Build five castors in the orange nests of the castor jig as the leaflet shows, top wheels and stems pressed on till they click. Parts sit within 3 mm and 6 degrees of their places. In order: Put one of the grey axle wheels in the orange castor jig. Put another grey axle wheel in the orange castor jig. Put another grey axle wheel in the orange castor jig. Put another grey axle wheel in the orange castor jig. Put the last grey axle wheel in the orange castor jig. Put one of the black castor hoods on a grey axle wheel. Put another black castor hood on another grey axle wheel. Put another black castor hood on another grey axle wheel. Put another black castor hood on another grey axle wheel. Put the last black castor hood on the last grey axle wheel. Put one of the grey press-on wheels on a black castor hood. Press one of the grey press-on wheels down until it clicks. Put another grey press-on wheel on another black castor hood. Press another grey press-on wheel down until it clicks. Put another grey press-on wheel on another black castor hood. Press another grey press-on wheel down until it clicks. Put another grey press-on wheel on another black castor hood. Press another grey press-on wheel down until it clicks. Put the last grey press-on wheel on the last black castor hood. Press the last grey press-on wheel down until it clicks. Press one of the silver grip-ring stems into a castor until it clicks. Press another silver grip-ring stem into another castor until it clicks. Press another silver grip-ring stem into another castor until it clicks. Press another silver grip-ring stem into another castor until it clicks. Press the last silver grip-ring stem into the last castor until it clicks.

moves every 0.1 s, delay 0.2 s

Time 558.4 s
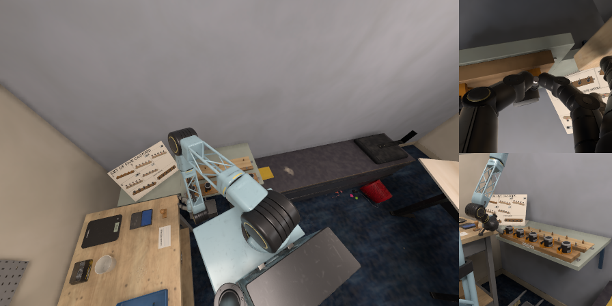C553 R426786356459567562409471471004t500485675i530595676m500513678r470595677e444640370

hold
hold
R500500502t500514494m500475489
R502500499t500505498m500491497
R502500498t500499500m500499500
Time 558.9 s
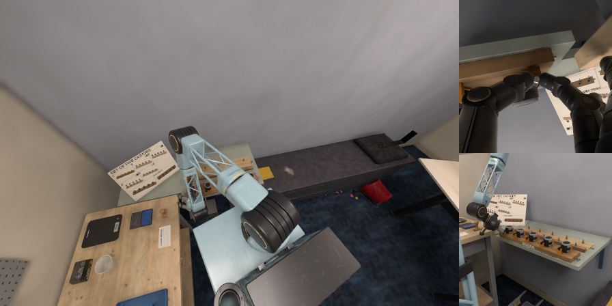C553 R425786358459567562409471471004t500486675i530595676m500513678r470595677e445639372

Rm500500499
R500500500m500500499
Rt500500499m500500499
Rt500497500m500502500
R501498500t500492500i500510495m500506500r500510495
R504486499t500492500i500516491m500507500r500517491
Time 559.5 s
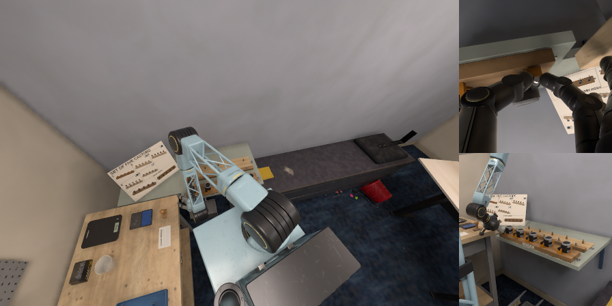C553 R426786357459567562409471471009t500484675i530595676m500516678r470595677e444639371

R508473500499500499500t500495501i500517490m500504500r500521487e506475507
R511467505495500498500i500515490r500518487
R512471513489500497500i500511492r500512491
R511480519484500496500i500509494r500508493
R510489523482500494500i500506496
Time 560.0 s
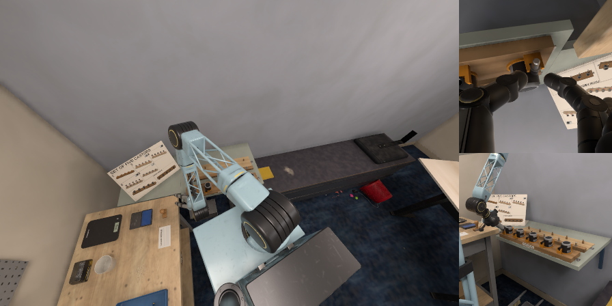C553 R428778357460568562409472471022t500477676i530611667m500522678r470613666e447630374

R509494524481499494500i500505496r500502498
R507495524480499494500r500505496e543455519
R508496524479499494500r500505496
R508496525479499494500
R508497525479500494500
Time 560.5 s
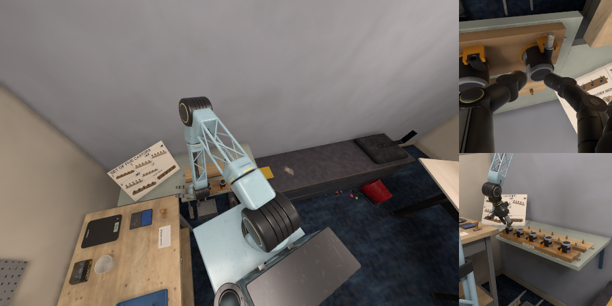C553 R433771368466586538406473479022t500476676i530624658m500522678r470622660e465604384

R508496525480500494500r500501499
R508496525480499494500
R508497526480499494500
R508499526479500494500
R508501526480500494500
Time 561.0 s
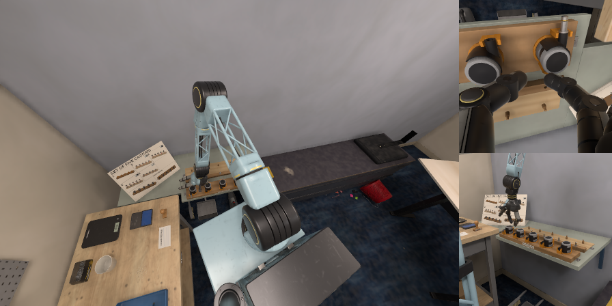C553 R437770379476597506404477486022t500476676i530625657m500522678r470623658e479591388

R508503526480500494500
R508504526480499494500
R508505527480499494500e499530508
R508507527480499494500e498536508
R508509526481500494500
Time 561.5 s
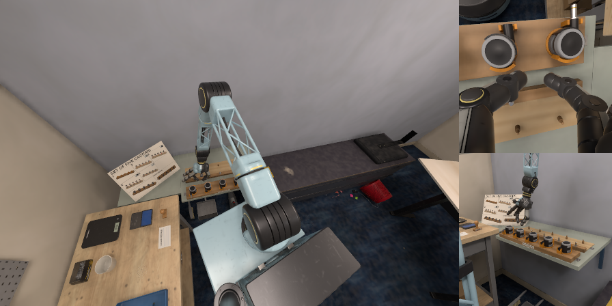C553 R441771391486595473402483492022t500476676i530625657m500522678r470623658e483595391

R508510526481500494500
R509511525481500494500
R508511524481499494500
R507510520484500495500
R505508516488500496500
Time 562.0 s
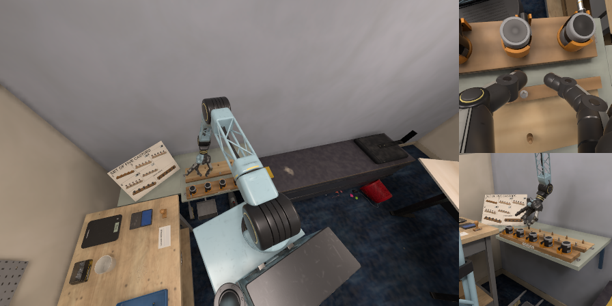C553 R445774403495582443401491495022t500476676i530625657m500522678r470623658e483617395

R504505509493500498500
hold
hold
hold
hold
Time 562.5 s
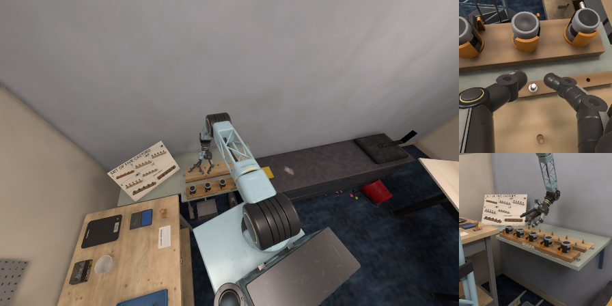C553 R448777410500570429400496496022t500476676i530625657m500522678r470623658e484638396

R500511501
R500520501
R500525500
R499522501t500502500m500498500
R500517500t500506500m500495500
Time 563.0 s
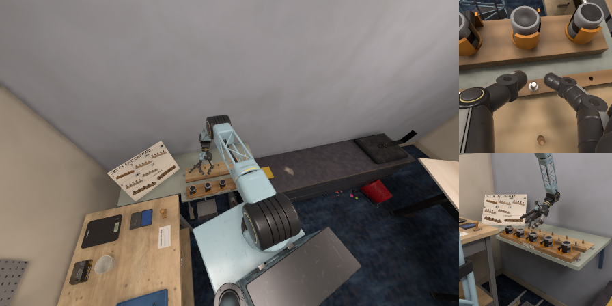C553 R448780410500570429400496496022t500476676i530625657m500522678r470623658e484642396

R500512499m500495500
R500506500t500506500m500495500
Rt500506500m500495500
Rt500506500m500495500
Rt500501500m500495500
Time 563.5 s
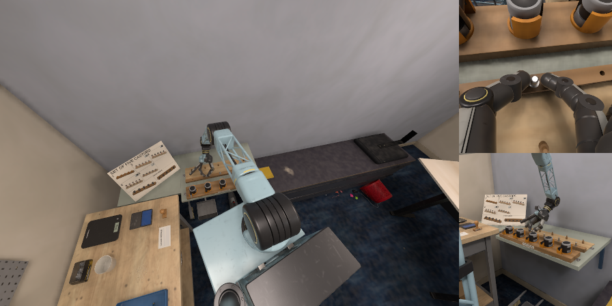C553 R448788410500570429400496496012t500482676i530625657m500517678r470623658e484651394

Rt500506497i500498502m500491496r500500499
R500495500t500512494i500493506m500481491r500497503
R500486500t500518491m500475486r500493506
R500476500503500501500t500517492i500492506m500475487r500492506
R500470499507500502500i500492506r500491506e508448509
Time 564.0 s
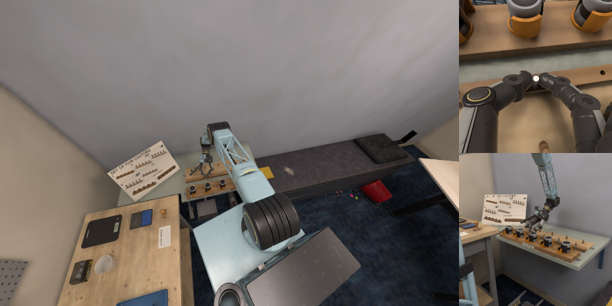C553 R448788410500570429400496496005t500485676i530623659m500514678r470620661e484650394

R501468498511500503500i500492506m500475488r500493505
R501470494514500503500i500492505r500492505e517432506
R502473490516500504500i500492505r500492505e518431502
R502480483518500504500i500492505e515436498
R503487478519500505500i500492505r500495503e506443493
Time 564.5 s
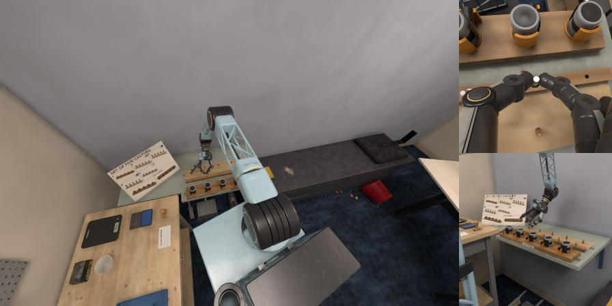C553 R448775409497580440400493495004t500485675i530610668m500513678r470609669e488624398

R503493473519499505500e501451490
R503496472519499505500i500496502r500497502
R504498471519500504500
R505498471519500505500
R504498471520500505500i500498501r500500499
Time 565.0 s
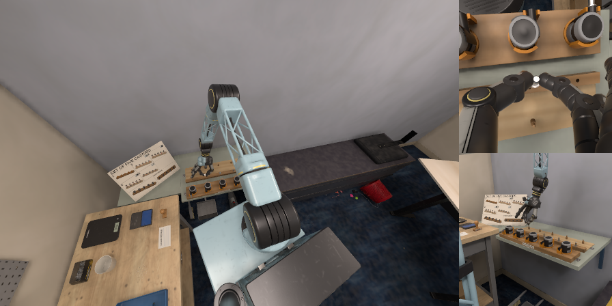C553 R449769399490594468401487492004t500485675i530600675m500513678r470601674e491597394

R504499471520500505500
R504499471520500504500r500500499
R504500471519500504500r500496502
R504500471519500504500
R504500471520500505500e464515488
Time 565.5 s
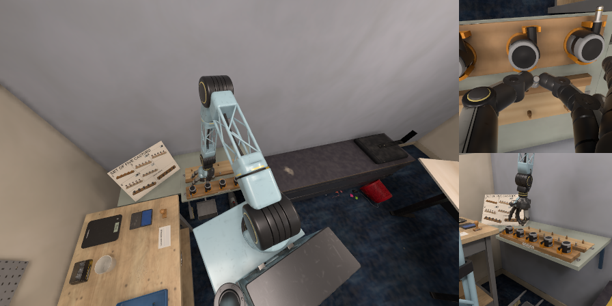C553 R451769385482598501402482487004t500485675i530597676m500513678r470600674e483587388

R504501472520500505500e463525489
R504502472520500504500e461535489
R503503472520500504500e458544487
R504504471520500504500e455554483
R504509471520500504500e446564473
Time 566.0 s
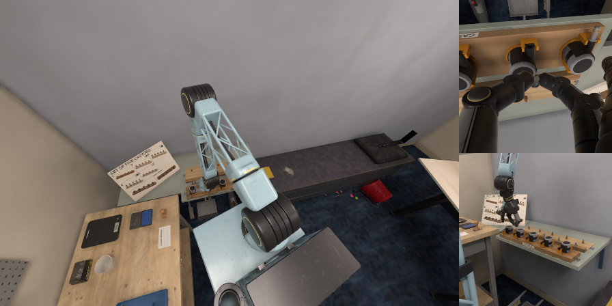C553 R453768371474591533404479481004t500485675i530597676m500513678r470596676e466595382

R505513473520500504500e442571464
R504517477517500504500e453571465
R504517482514500503500
R503512490508500502500
R502506496
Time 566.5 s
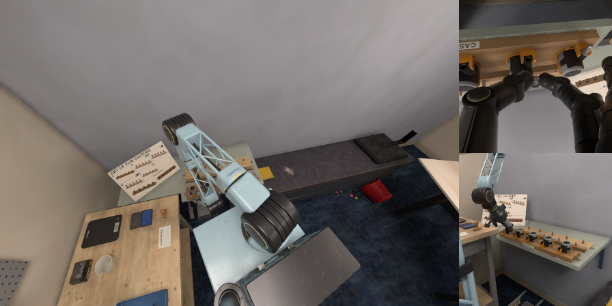C553 R456772358468574559406480474004t500485675i530597676m500513678r470596676e443624370

R500502500502500500500
hold
hold
hold
R500513502500499500500t500519491m500471485r500499500
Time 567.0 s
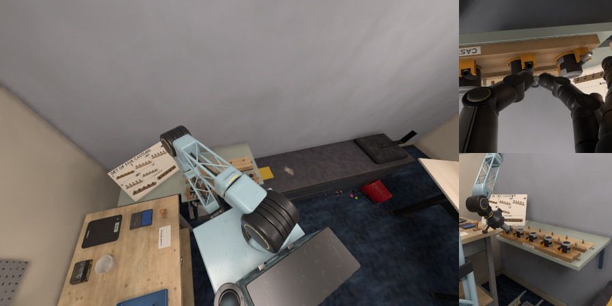C553 R456775356467568565406480472004t500485675i530597676m500513678r470596676e438634365

R500525505t500520491m500470485
R500529507500498500500i500499500m500470484
R499523509
R498513510e505507504
R498505510i500498500
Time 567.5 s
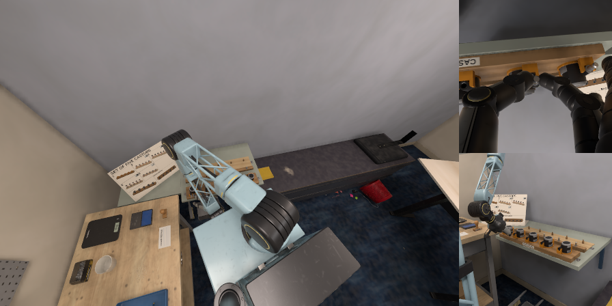C553 R456783357466568565406480471004t500486675i530597676m500513678r470595676e438641365

R498500510
R498500509
R498500509
R498500511
R497500512
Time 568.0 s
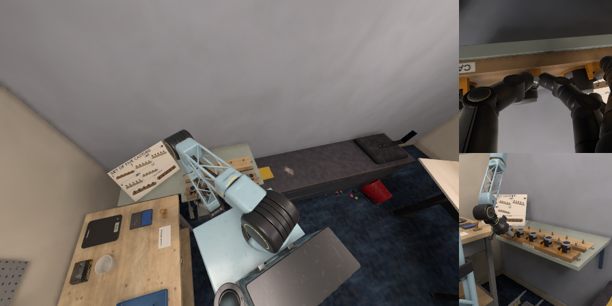C553 R455786362465568564407480470004t500486675i530594676m500513677r470595676e440642366

R497500511
R498499510
hold
R498500509
hold
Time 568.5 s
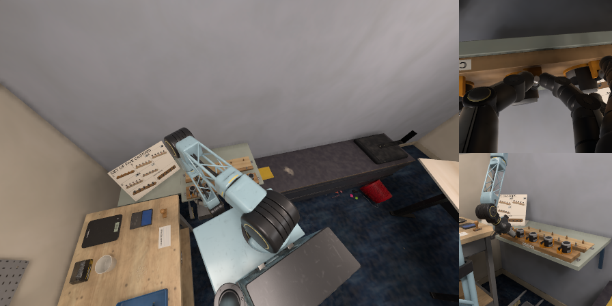C553 R454786366465569563407480471004t500486675i530594676m500513677r470595676e440639368

hold
R499500505t500510496m500484493
R500500501t500499500m500499500
R500500500m500500501
Rt500499500m500500499
Rm500500499
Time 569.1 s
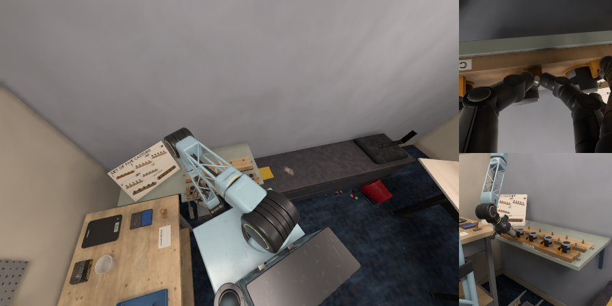C553 R454786365465569564406480471006t500486675i530594676m500515678r470595676e440640367

Rt500499500i500502499m500500499r500502499
Rt500494500i500504498m500504500r500504498
R501498500t500491500i500514493m500507500r500515492
R505486499i500522488m500506500r500517491
R508473499499500500500t500496500i500520488m500502500r500516490e504476506
R511468505495500499500t500499500i500514489r500515489
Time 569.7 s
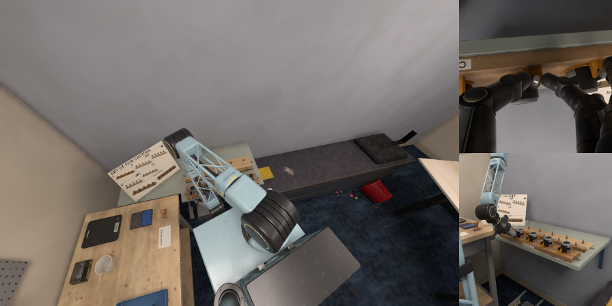C553 R454786365465568564407480470016t500480675i530600673m500519678r470600674e440640367

R512471513489500497500i500508493r500511491
R511480520484500496500i500506495r500508493
R509489522481500496500
R509494523480500495500
R509495524480500495500r500501499e545447521
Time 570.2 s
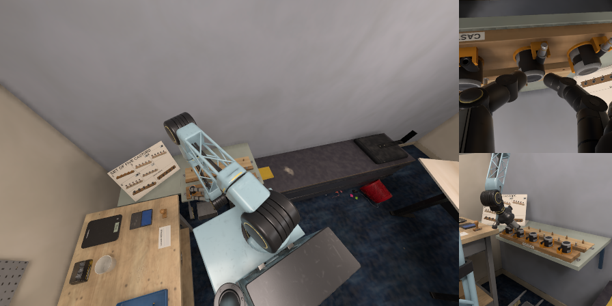C553 R459773369467577555406480473022t500476676i530623658m500522678r470622659e447618373

R508495524480500495500e549452521
R508496524479500495500e554459521
R508496524479500494500e556466520
R509496525479500494500
R507496524480501495500
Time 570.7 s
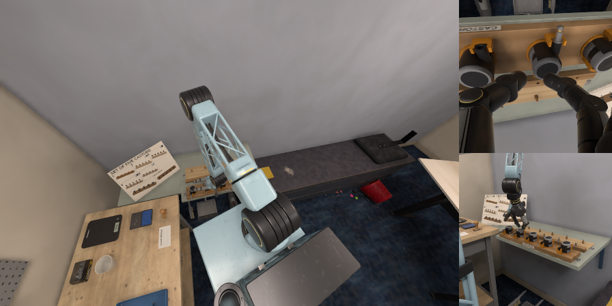C553 R463771380474593527404479480022t500476676i530624657m500522678r470624657e468594383

R508498524481501496500
R508499523482500496500
R508500523482500496500
R507502524481500496500
R507503525480501495500
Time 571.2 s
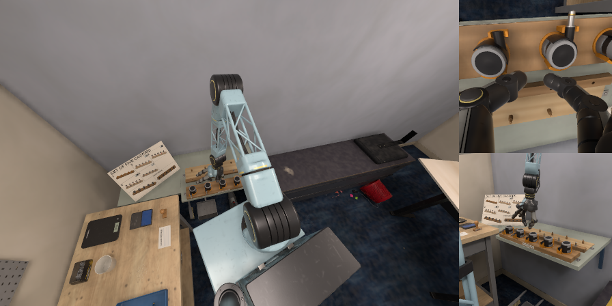C553 R467770390483599496402483486022t500476676i530624657m500522678r470624657e498588393

R508505526480501495500e546539516
R508506526480500496500e535545514
R508508526480500496500e522550512
R508509526480501495500
R507511525481501495500
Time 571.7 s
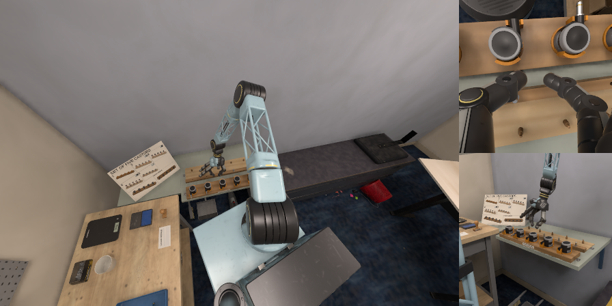C553 R472771402492593464401488492022t500476676i530624657m500521678r470624657e521603402

R507512524481501495500
R507510522483500496500
R506509518485500496500
R503507512490500497500
R501504505
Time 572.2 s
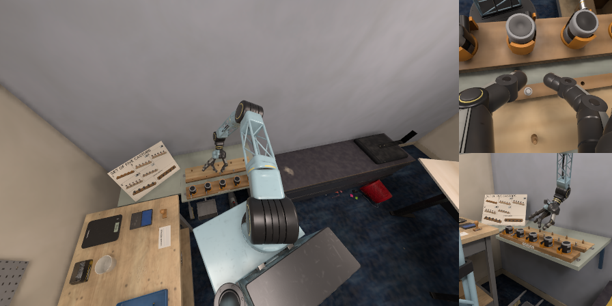C553 R476776414498577436400493495022t500476676i530624657m500522678r470624657e522630405

hold
hold
hold
R500511500
R500521500
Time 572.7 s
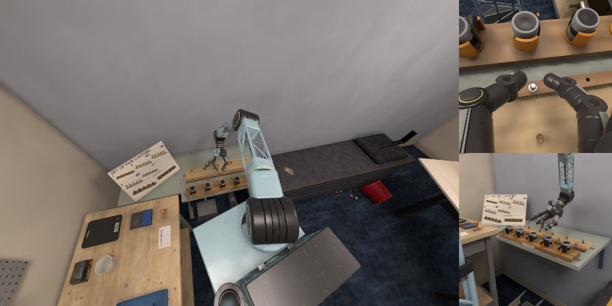C553 R477777417500571429400496496022t500476676i530624657m500522678r470624657e519640404

R501526499
R500522501500500500500t500501500m500499500
R501516500t500504500m500496500
R500511500
R500506500t500504500m500496500
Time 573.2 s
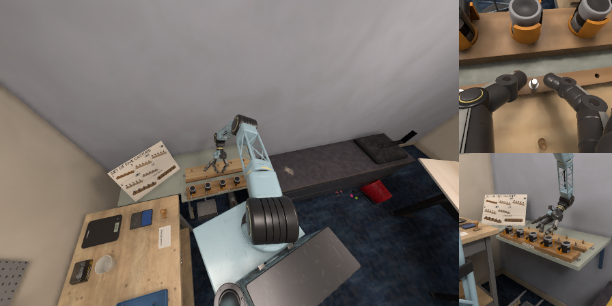C553 R477786417500570429400496496022t500476676i530624657m500521678r470624657e518649403

Rt500504500m500496500
Rt500504500m500496500
Rt500504500m500496500
Rt500504500m500496500
R500495500t500502500m500496499
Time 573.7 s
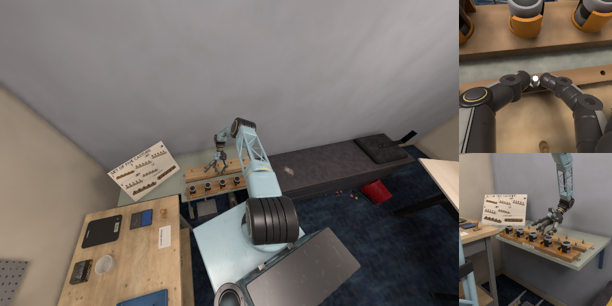C553 R477789417500571429400496496010t500482676i530624657m500515678r470624657e517652402

R500486500t500508497i500496503m500487494r500497503
R500476500503500501500t500514494i500493506m500478489r500494505
R500469499507500502500t500516493i500492506m500476488r500493506
R501467497512500503500t500516492i500492506m500476488r500492506e522438506
R502468493516500504500t500516493i500492506r500492506
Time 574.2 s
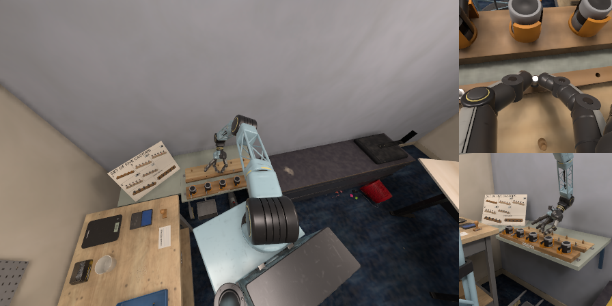C553 R477784417500572430400495496005t500484676i530621660m500513677r470622659e518646403

R502473488518500505500i500492505r500492505e528435499
R502480481518500505500i500492505m500475488r500492505e519439495
R503489476518500505500i500492505r500492505
R504494473519500505500i500492505r500492505
R504497472519500505500i500492505r500492505
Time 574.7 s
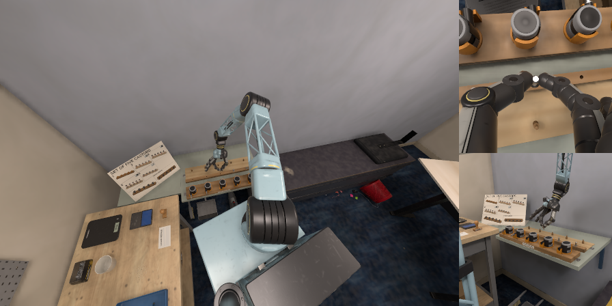C553 R478770413495587452401490494004t500485675i530608669m500513677r470610668e529613404

R505498472519500505500i500493503r500492504
R504498472519500505500r500492504
R503498472518500505500
R502499473517500504500i500498501
R503499474517500504500e436488485
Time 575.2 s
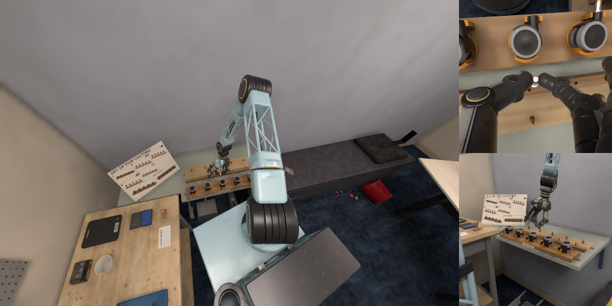C553 R480769400487598483402485490004t500485675i530597675m500513677r470598675e522592399

R503499474518500504500e436497485
R504499475518500504500e440507486
R504500475518500504500e441518487
R504501475519500504500e448528491
R504502473519500503500e456539494
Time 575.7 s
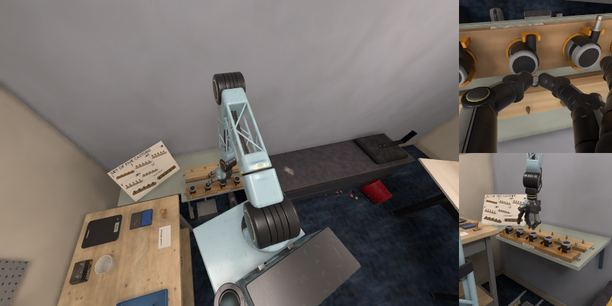C553 R481768388479597509403481485004t500485675i530595676m500513677r470595676e495587392

R504502473519500503500e462548496
R504503473520500504500
R504506474519500504500
R505510476518500504500
R505513478516500504500
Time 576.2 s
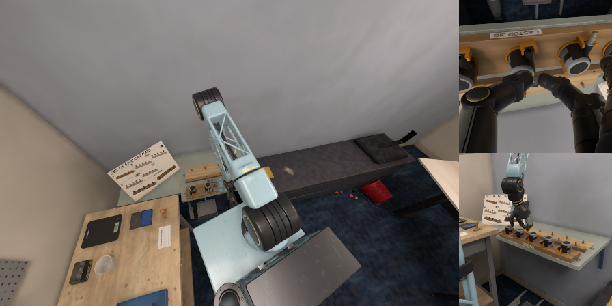C553 R483768374472586542405479478004t500485675i530595676m500513677r470595676e474605389

R504515479515500503500
R503516482513500503500
R502513488509500502500
hold
hold
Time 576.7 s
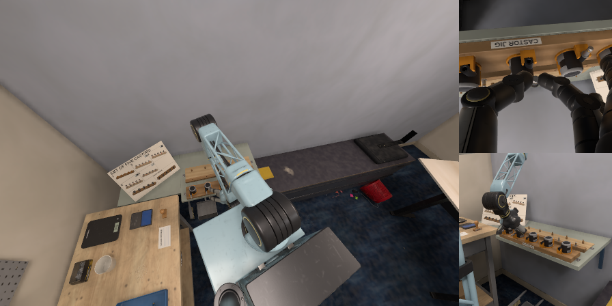C553 R485773364467571562406480473004t500485675i530595676m500513677r470595676e467638388

hold
hold
hold
R500513501501500500500
R500525503502500500500t500518492m500472486e504526497
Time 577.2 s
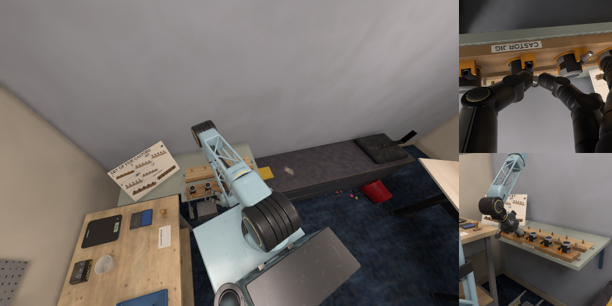C553 R486774363466569565406480472004t500485675i530595676m500513677r470595676e467644387

R499529505503500501500t500519491m500471485e505529498
R499523507
R499514508501500500500
R498505509
R497500509
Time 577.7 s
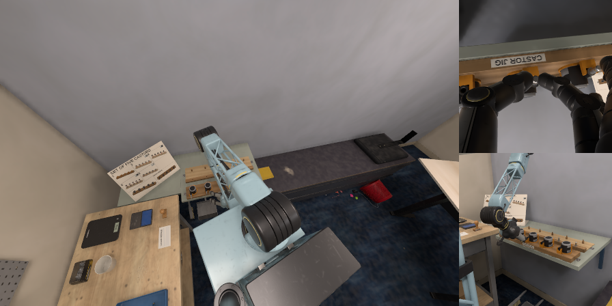C553 R485784365466566567406480472004t500485675i530595676m500513677r470595676e468654386

R498500509500500500500
R498500510
R498500511
R497500512
R498500511
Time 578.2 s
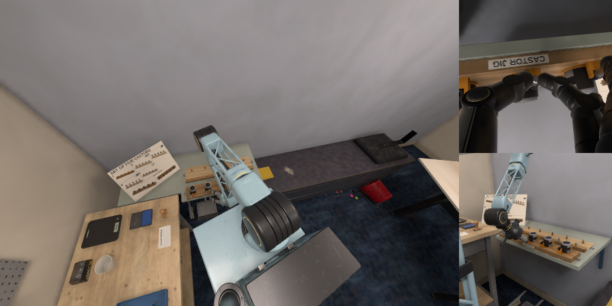C553 R484786369466566567406480472004t500485675i530595676m500513677r470595676e468652386

R498499509
hold
hold
R500500502t500509496m500484493
R501500499t500499500m500499500
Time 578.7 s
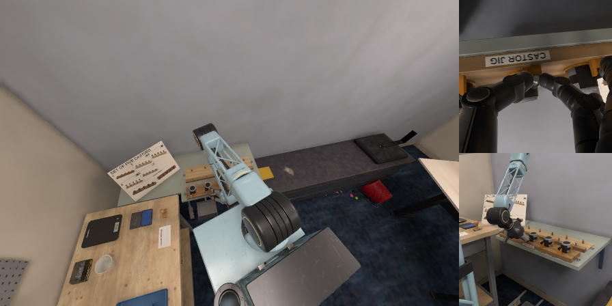C553 R483785372466566567406480472004t500486674i530595676m500513677r470595676e468649387

R501501498m500500501
Rm500500499
Rt500499500m500500499
Rm500500499
Rt500495500i500502499m500504500r500502499
